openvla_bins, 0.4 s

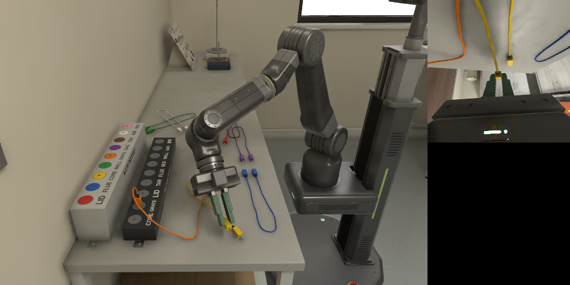R 30 185 753, 27 93 -25, 93 -18 33, 13. Base. Camera 567, 0 -89 -46

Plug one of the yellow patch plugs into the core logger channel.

127 127 127 128 128 128 0 128 128 128
